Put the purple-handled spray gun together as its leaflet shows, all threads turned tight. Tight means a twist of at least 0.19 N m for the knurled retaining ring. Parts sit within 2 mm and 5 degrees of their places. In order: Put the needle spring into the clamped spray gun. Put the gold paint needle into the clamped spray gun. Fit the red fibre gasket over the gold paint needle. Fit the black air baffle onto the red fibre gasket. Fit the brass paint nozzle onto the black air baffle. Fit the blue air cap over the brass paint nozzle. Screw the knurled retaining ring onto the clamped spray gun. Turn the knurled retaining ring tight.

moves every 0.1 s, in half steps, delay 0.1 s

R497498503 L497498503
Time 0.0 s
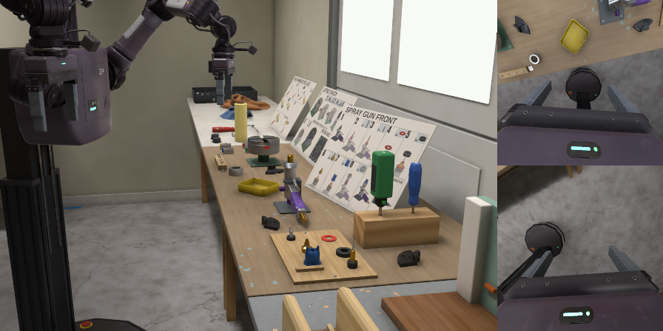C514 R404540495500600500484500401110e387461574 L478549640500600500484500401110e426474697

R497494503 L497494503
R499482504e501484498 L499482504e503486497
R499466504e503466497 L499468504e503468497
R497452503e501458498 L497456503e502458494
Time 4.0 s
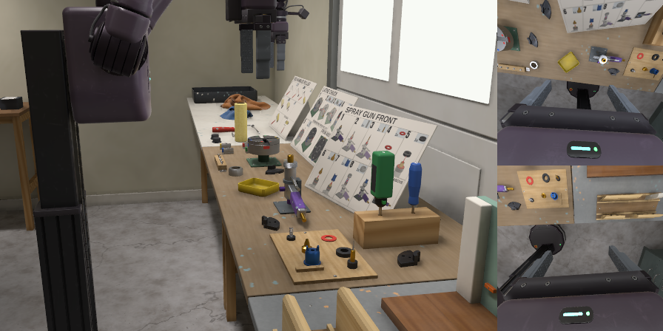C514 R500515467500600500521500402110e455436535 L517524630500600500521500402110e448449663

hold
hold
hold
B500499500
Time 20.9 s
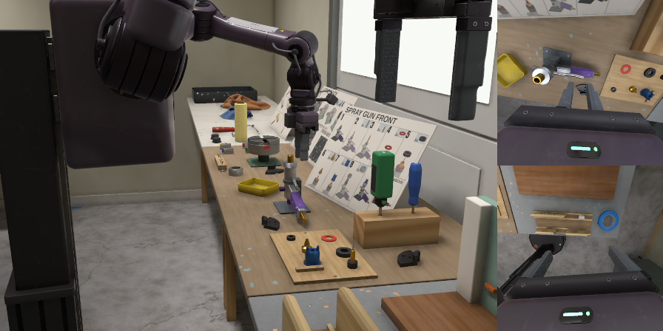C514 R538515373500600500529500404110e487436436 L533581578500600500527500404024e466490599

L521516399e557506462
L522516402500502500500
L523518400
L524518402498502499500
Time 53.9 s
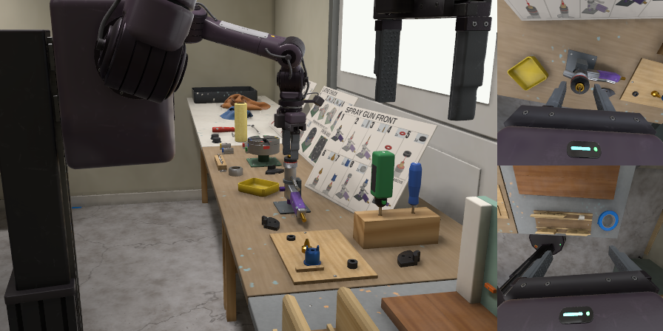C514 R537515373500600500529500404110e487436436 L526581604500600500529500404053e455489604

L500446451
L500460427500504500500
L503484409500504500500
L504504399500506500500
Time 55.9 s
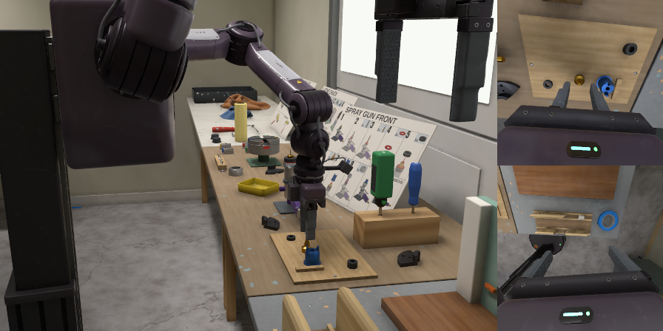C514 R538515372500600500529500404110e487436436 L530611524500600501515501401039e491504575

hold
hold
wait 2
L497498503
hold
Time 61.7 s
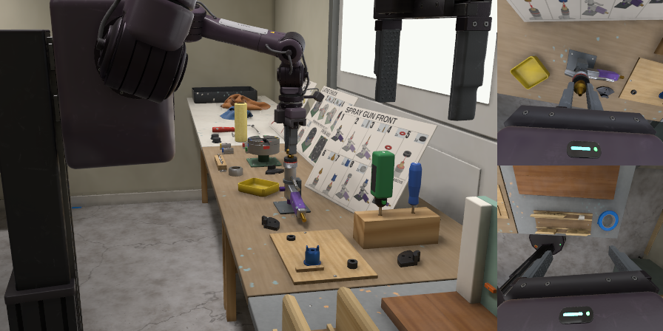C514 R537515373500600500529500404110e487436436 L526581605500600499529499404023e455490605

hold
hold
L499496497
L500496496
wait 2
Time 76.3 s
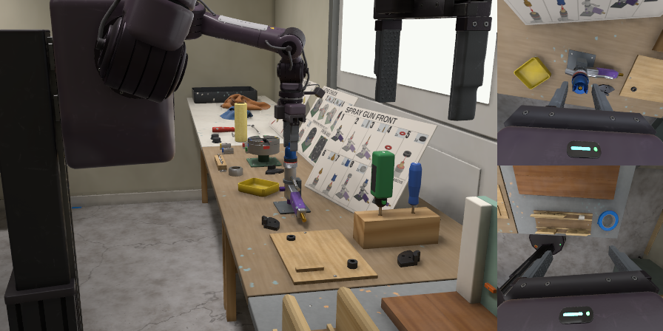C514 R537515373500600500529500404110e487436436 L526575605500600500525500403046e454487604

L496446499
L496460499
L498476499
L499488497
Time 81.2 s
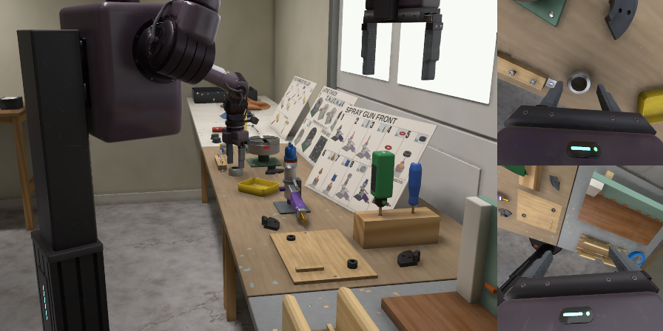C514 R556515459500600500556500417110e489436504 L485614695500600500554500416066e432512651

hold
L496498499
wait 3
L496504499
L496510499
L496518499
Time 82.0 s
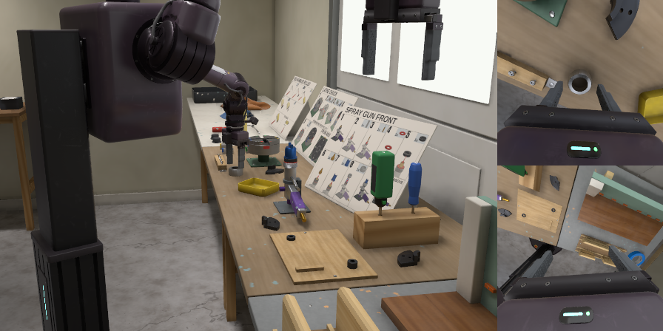C514 R556515459500600500556500417110e489436504 L484615695500600500554500416066e432513651

L499522497
L497520497
L497512497
L498504499
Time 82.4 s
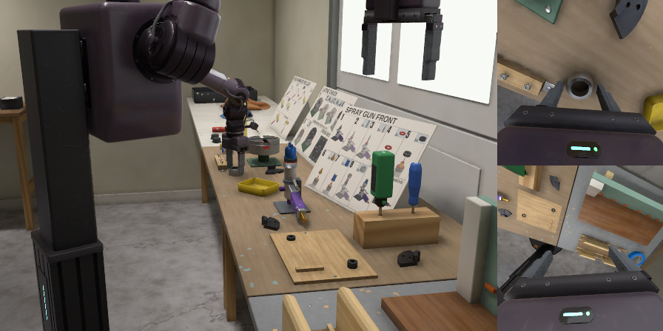C514 R556515459500600500556500417110e489436504 L484620695500600500554500416066e434516650

hold
hold
L497498497500500500479
hold
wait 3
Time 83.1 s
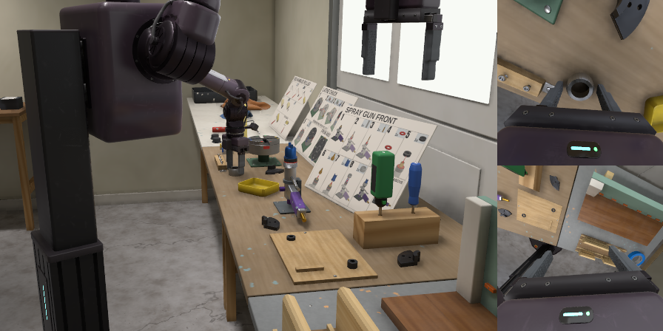C514 R556515459500600500556500417110e489436504 L484620696500600500554500416062e434516650

L497498497
hold
hold
L497486497500500500492
L498472493
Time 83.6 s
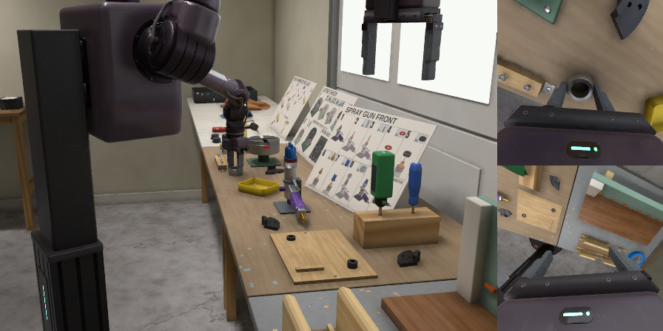C514 R556515459500600500556500417110e489436504 L484620695500600500554500416051e434515650

L506454479
L516440459
L523432438
L530430426
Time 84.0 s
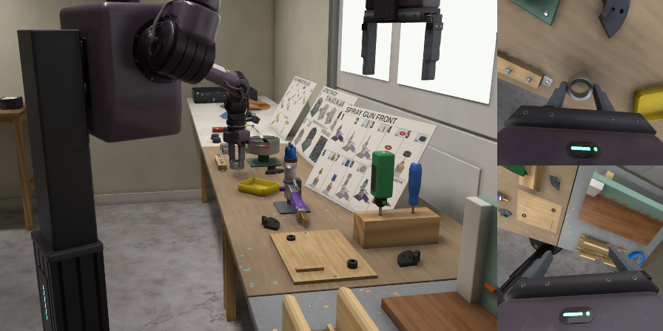C514 R556515459500600500556500417110e489436504 L487609690500600500554500416051e428507653

L536432417e499464502
L537438414e508464497
L538442412e515470493
L538444412e521476491
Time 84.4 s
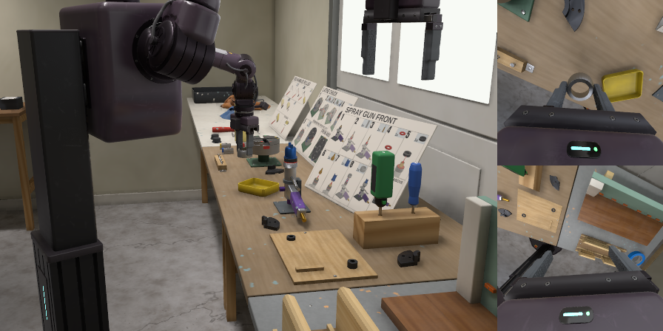C514 R556515459500600500556500417110e489436504 L495595672500600501554500416051e428500653

L538444412e527462485
L539446410e536452477
L541448409e542458473
L541452409e543466471
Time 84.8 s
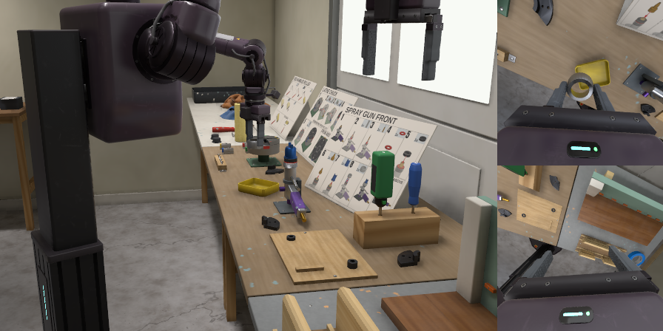C514 R556515459500600500556500417110e489436504 L504583652500600500554500416051e434490649

L539454408e545462466
L539454408e548468463
L540456406e549466456
L540460406e551466451
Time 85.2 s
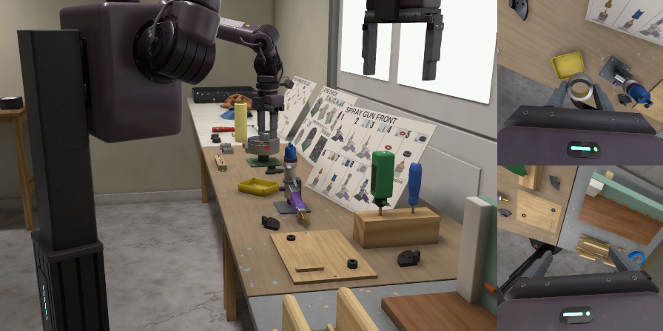C514 R557515459500600500556500417110e489436504 L513573632500600500554500416051e444482641

L540466406e552476449
L539472408e552490449
L535486419e548502454
L526500437e538506463
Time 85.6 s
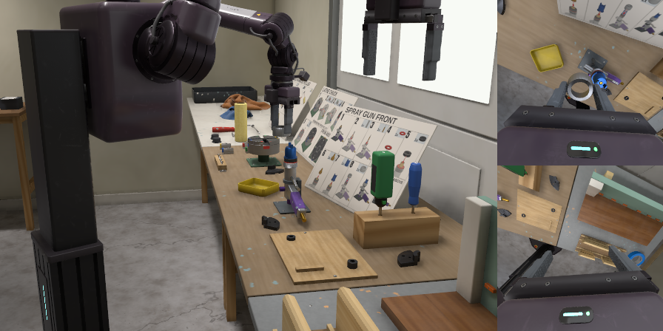C514 R557515459500600500556500417110e489436504 L522567611500600500554500416051e454479630

L514512464
L502518488
L496512499
L496502500501498498500
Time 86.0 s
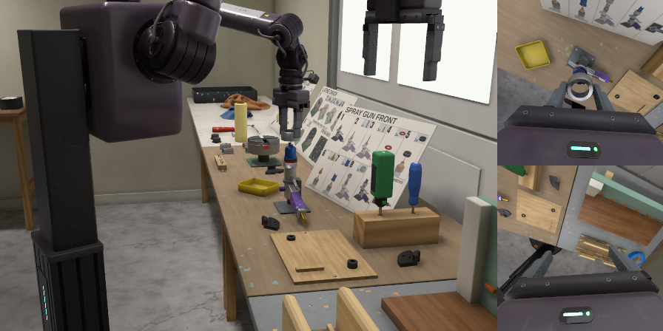C514 R557515459500600500556500417110e489436505 L526570604499600500554500416051e457481628

hold
hold
L498506499
L499514502
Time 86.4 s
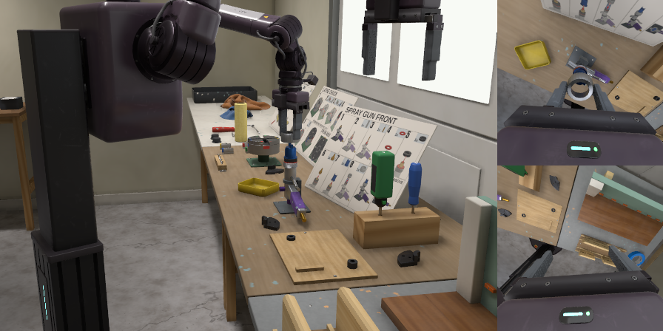C514 R556515459500600500556500417110e489436504 L526570604500600500555500417051e457481628

L499524504
L497528503
L497524501
L496516500
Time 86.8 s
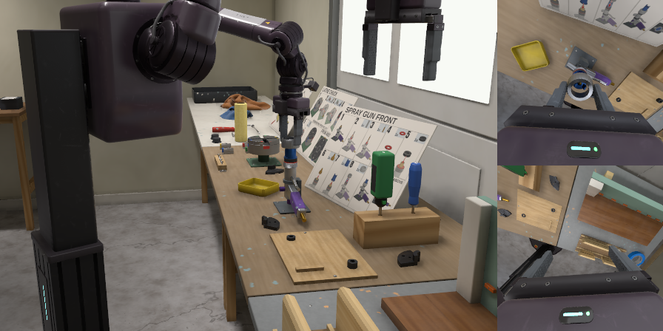C514 R557515459500600500556500417110e489436505 L526575604500600500555500417051e458484628

L496508500
hold
hold
hold
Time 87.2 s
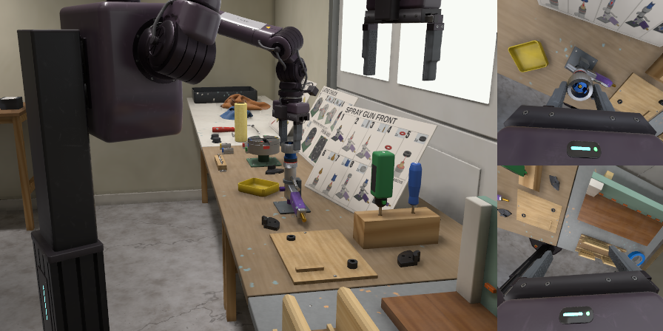C514 R557515459500600500556500417110e489436505 L526577604500600500555500417051e458485628

hold
hold
L497498503
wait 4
L497498501
L499502502
L497506501
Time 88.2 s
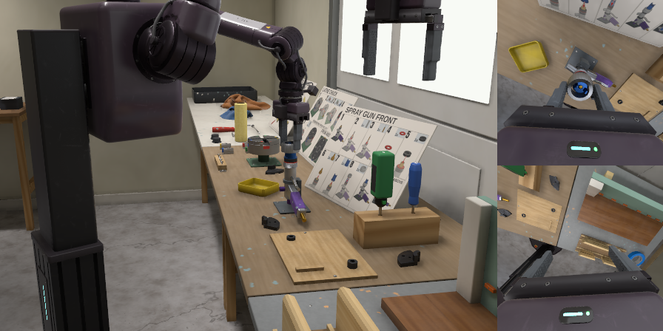C514 R557515459500600500556500417110e489436505 L526577605500600500555500417051e459485628

L496510500
L496510500
L496510500
L496510500
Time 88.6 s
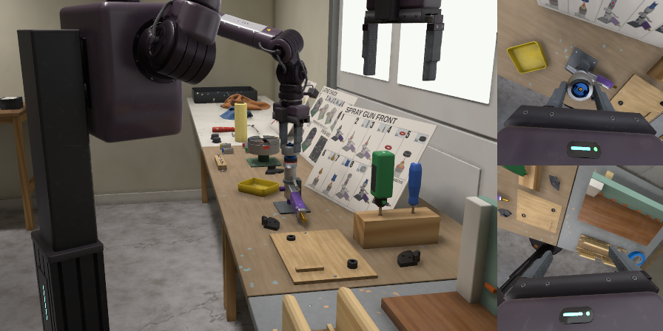C514 R557515459500600500556500417110e489436505 L526580605500600500555500417051e459487628

L496510499
L498508499
L497510501
L496510500
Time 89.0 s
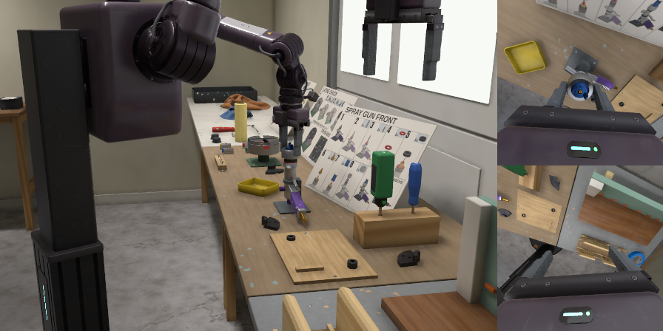C514 R557515459500600500556500417110e489436505 L526582605500600500555500417051e459488628

L496510500498502499500
L496510500
L497508501500500500500
L497504501
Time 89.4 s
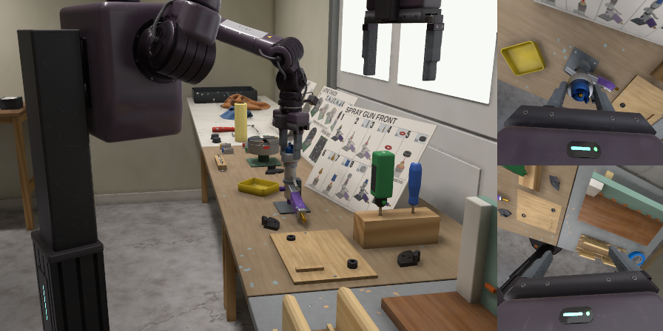C514 R557515459500600500556500417110e489436505 L526585605500600500554500416051e460490629

hold
hold
hold
L497500503500532500500e504488491
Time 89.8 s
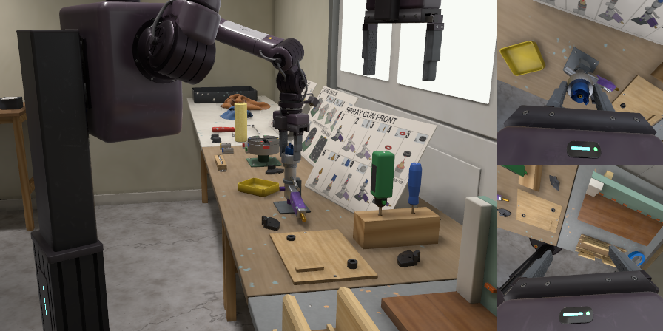C514 R556515459500600500556500417110e489436505 L526585605500600500555500416051e460490628

L497500501500568500500
L497500501500588500500
L497500501500598500500e505474481
L497500501500602500500
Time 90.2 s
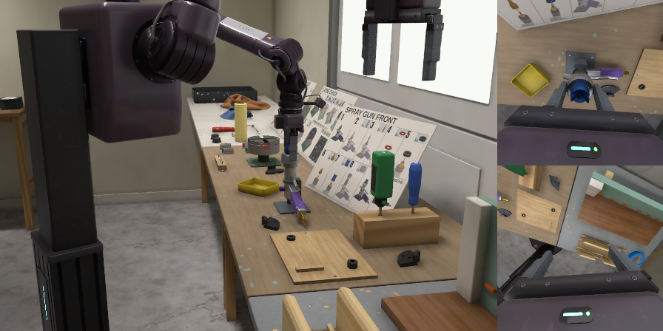C514 R556515459500600500556500417110e489436505 L526585605500600500496500400051e460484626

L497500501500604500500
L497500501500602500500
L497500501500602500500e504492489
L496500500500602500500e503502497
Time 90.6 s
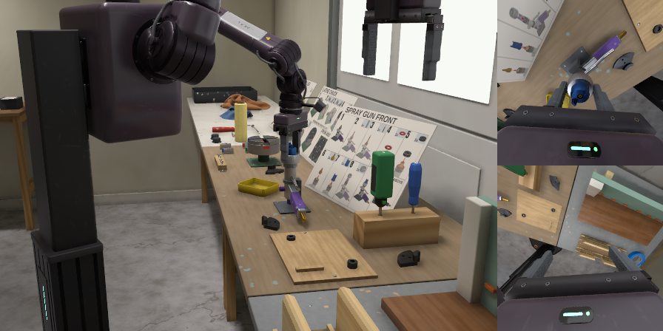C514 R557515459500600500556500417110e489436504 L526585605500600500426500432051e461480623

L496500500500602500500e505506498
L496500500500604500500e503504499
L496500499500602500500e503504497
L496500499500602500500e503504497
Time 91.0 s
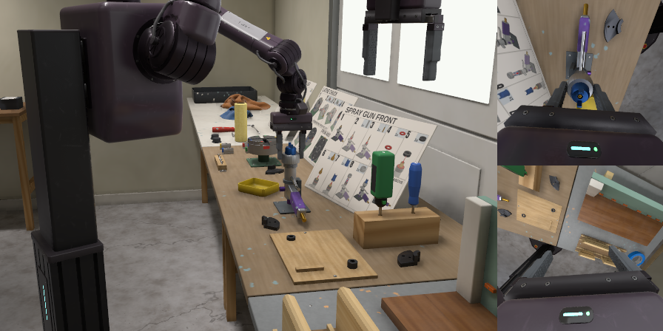C514 R557515459500600500556500417110e489436505 L526585605500600500400500504051e461480623

L496500499500602500500e503504497
L496500500500604500500e503502497
L494500500500604500500e503502497
L494500500500602500500e503504499
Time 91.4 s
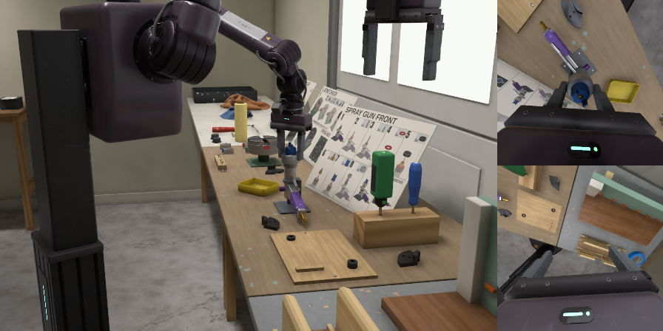C514 R557515459500600500556500417110e489436504 L526585605500600501432500573051e461480623

L494500500500602500500e504508500
L494500500500602500500
L494500500500602500500e505500493
L494500500500604500500e504510500
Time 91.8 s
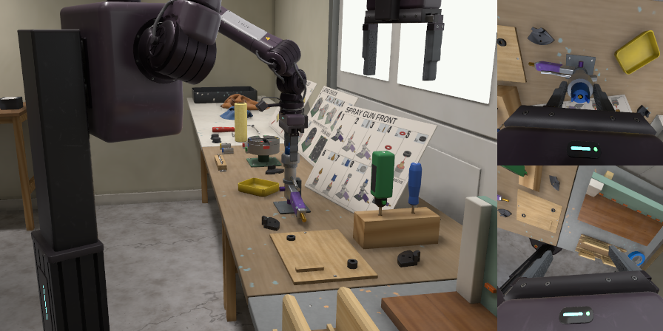C514 R557515459500600500556500417110e489436505 L526585605501600500503500600051e460479623

L493500502499604502500e504508500
L493500502500602500500e506504496
L493500502500602500500e505506498
L495500502500602500500e505508498
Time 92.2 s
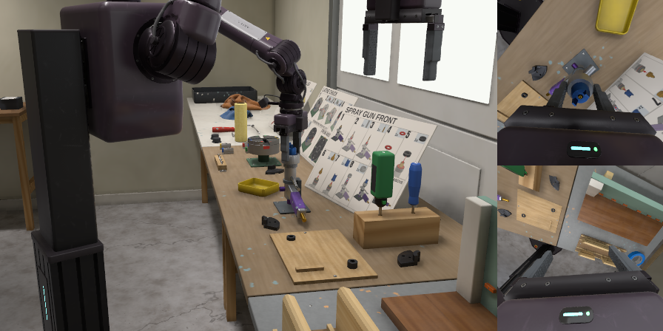C514 R557515459500600500556500417110e489435505 L526585604501600500566500575051e460480623

L495500502500602500500e505502493
L495500502502602501500e505502493
L495500502502602501500
L495500502500594500500
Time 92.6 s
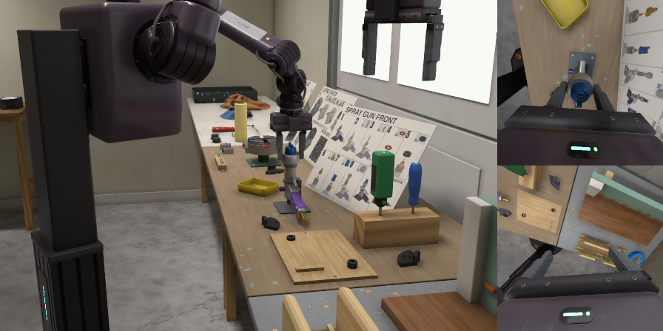C514 R557515459500600500556500417110e489436505 L526585604500600500600500497051e460479622

L495500502500578500500
L495500502500546500500
hold
hold
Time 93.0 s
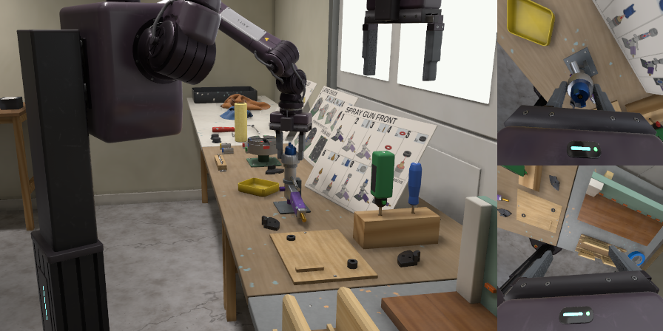C514 R557515459500600500556500417110e489436505 L526585604500600500592500461051e461476620

L497500503500500500510
L497500503500500500509
hold
hold
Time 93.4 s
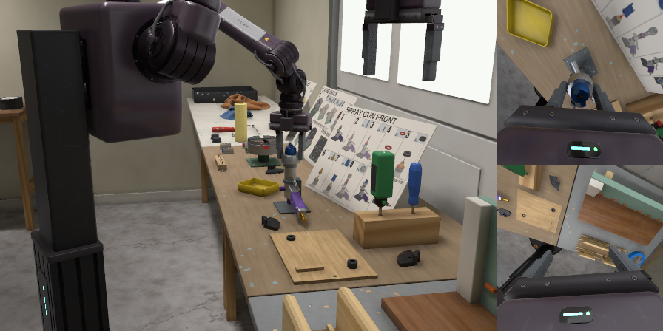C514 R556515459500600500556500417110e489436505 L526585604500600499592500460051e461476620

hold
hold
L496498499500492500500
L496498499500466500500
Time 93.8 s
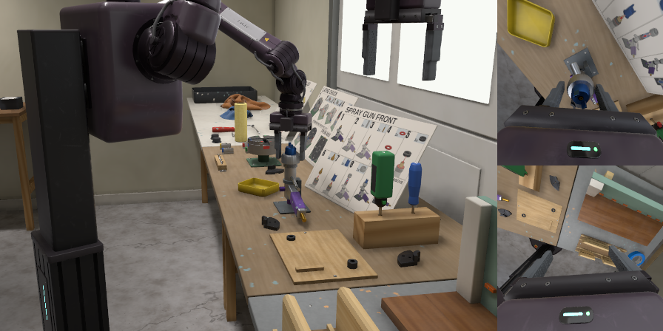C514 R557515459500600500556500417110e489436505 L526586605500600500593500463060e461476620

L497498501500436500500
L497498501500410500500
L497500501500396500500
L497500501500392500500
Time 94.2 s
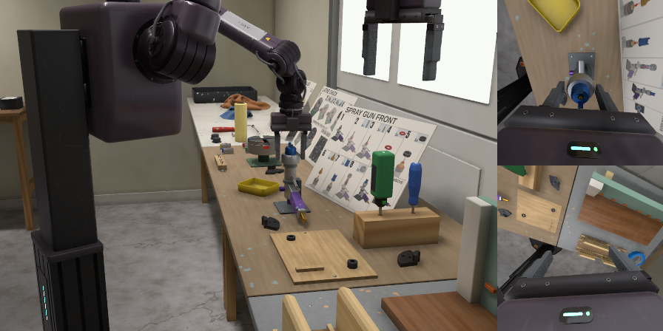C514 R557515459500600500556500417110e489436505 L526586605500600499597500525060e460481624

L496498500502392501500
L496498500502392501500
L498500499501392498500
L498500499501392498500
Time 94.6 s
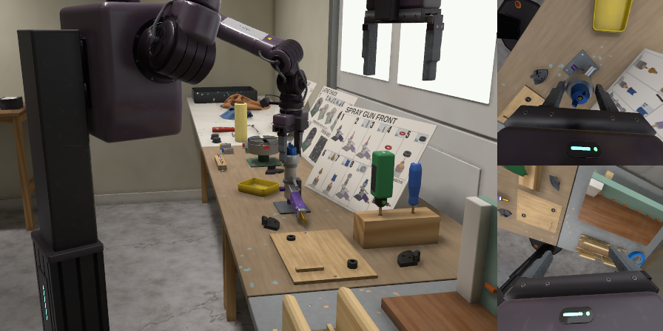C514 R557515459500600500556500417110e489436504 L526586605500600500547500588060e460488628

L496498500500392500500
L496498500500392500500e504518501
L497500501500392500500e503508499
L498498499500392500500e504502495
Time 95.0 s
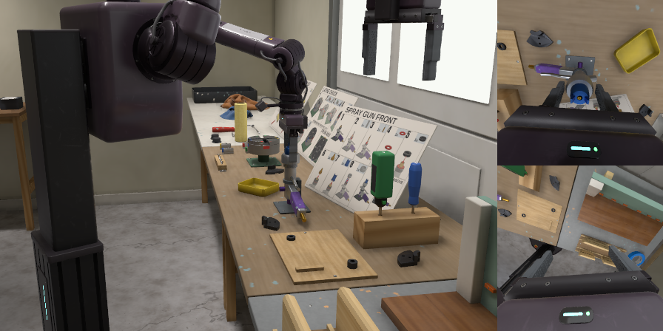C514 R557515459500600500556500417110e489436505 L526586605500600500467500595060e460492629

L496498499500392500500e504502495
L496498500500392500500e504500495
L496500500500392500500e504500495
L497498501500390500500e503504497
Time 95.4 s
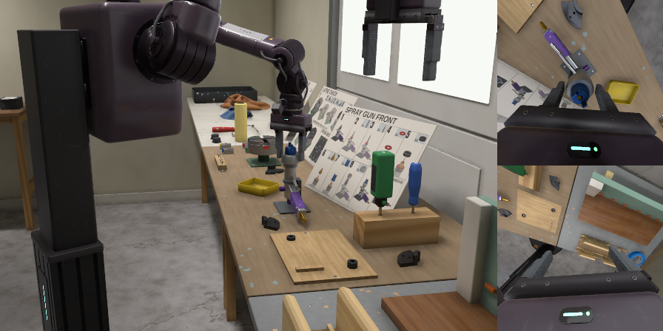C514 R557515459500600500556500417110e489436504 L526586605500600500408500540060e460492629

L497498501500390500500e504500495
L497500501500392500500e503504497
L496498499500392500500e503504497
L496498500500392500500e504500495
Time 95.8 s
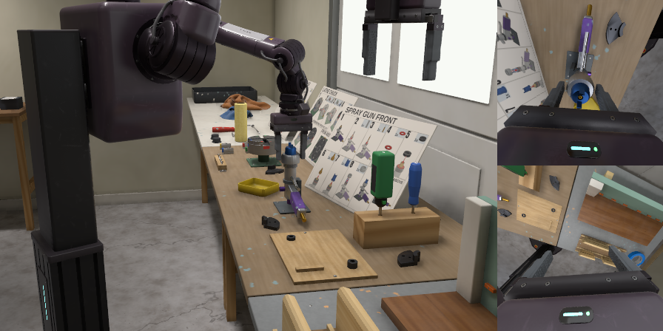C514 R557515459500600500556500417110e489436504 L526586605500600500409500459060e460492629

L497498501500392500500e503504497
L497498501500392500500e503504497
L496500500500390500500e503504497
L496500499500392500500e504502495
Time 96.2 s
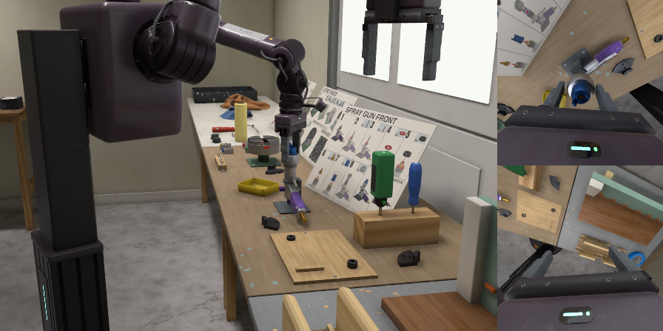C514 R557515459500600500556500417110e489436504 L526586605500600500468500405060e460492629

L496498499500394500500e504500495
L497498501500404500500e504500495
L497498501500420500500
L496498500500454500500
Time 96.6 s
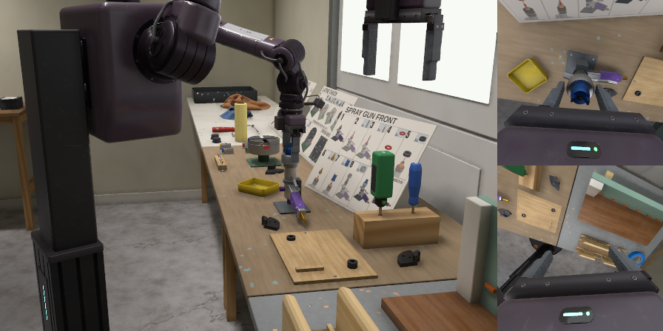C514 R557515459500600500556500417110e489436504 L526586605500600500539500408060e460493629

L496500500500484500500
hold
L497498501500502500485
hold
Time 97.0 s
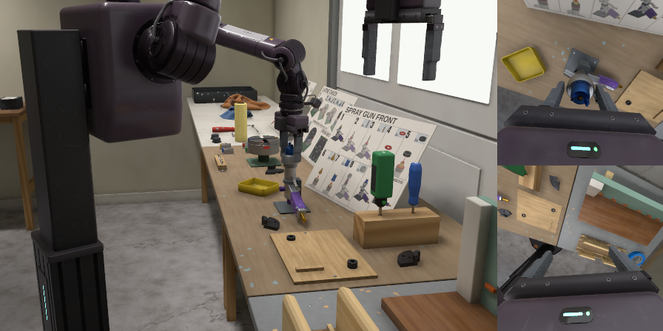C514 R557515459500600500556500417110e489436504 L526586605499600500545500411060e460493629

hold
hold
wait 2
L496498500501504498492
L496498500501532498500
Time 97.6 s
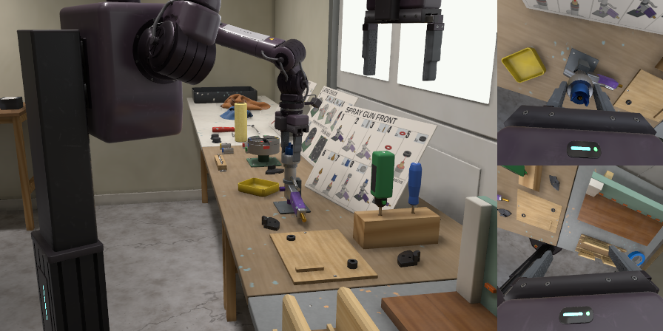C514 R557515459500600500556500417110e489436505 L526586605500600500544500410051e460493629

L496498500500566500500
L496500500500588500500e505476487
L496500500500600500500
L495500502500604500500
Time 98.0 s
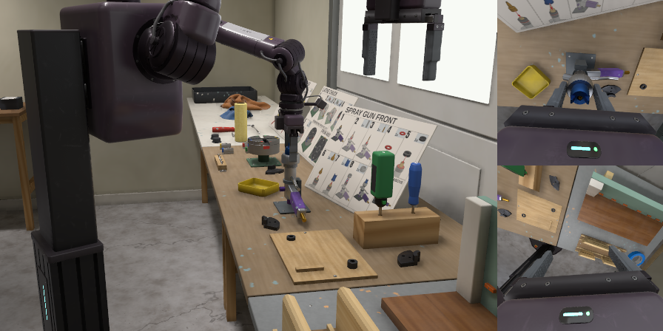C514 R557515459500600500556500417110e489435505 L526586605500600500494500400051e460489628

L495500502500604500500e505474482
L495500502500604500500
L495500502500604500500
L497500503500606500500
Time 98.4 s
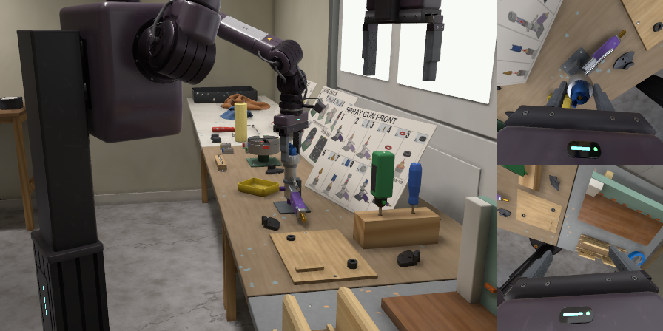C514 R557515459500600500556500417110e489436505 L526586605500600500424500435051e460483625

L497500503500606500500
L497500503500604500500e505498491
L497498503500604500500e504508500
L497498503500604500500e506506496
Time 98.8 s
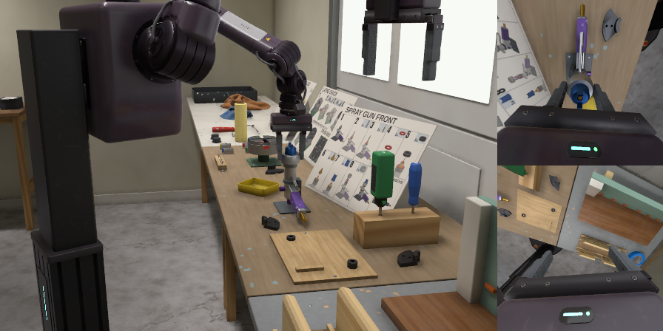C514 R557515459500600500556500417110e489436505 L526586604500600500400500509051e461481623

L497498503500604500500e504502495
L497498503501604498500e504502495
L497498503501606498500e505500493
L497498503501606498500e504500495
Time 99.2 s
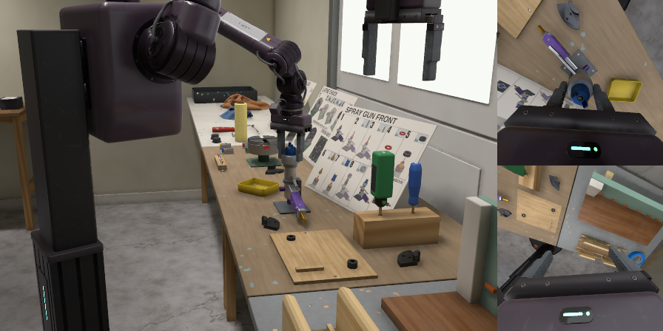C514 R557515459500600500556500417110e489436505 L526586605500600500437500578051e461480623

L497498503501604498500e505504498
L499498502501604498500e503504499
L499498502501604498500e503504497
L499498502501604498500e503504497
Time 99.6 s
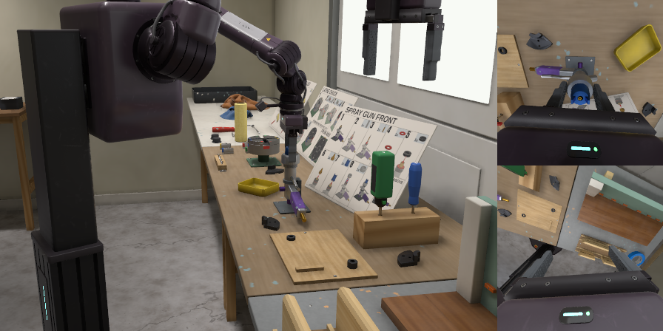C514 R556515459500600500556500417110e489436505 L526586605500600500512500599051e461480623

L497498501500606500500e503504499
L497498501500606500500e502506501
L497498501500606500500e503502497
L497498501500604500500e504502495
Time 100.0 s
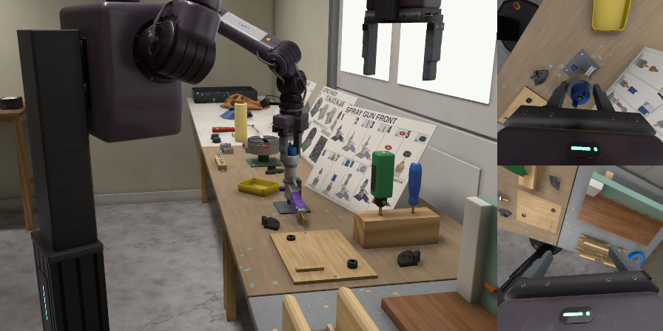C514 R557515459500600500556500417110e489436505 L526586605500600500580500560051e461481623

L497498501498604499500e504500495
L497498501498604499500e504494491
L497500501500602500500
L497500501500594500500
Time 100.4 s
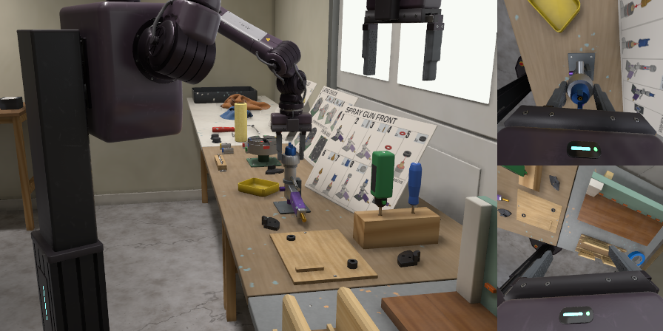C514 R556515459500600500556500417110e489436505 L526586605500600500599500486051e461478621

L496500500500580500500
L496498500500546500500
L496498500500516500500
hold
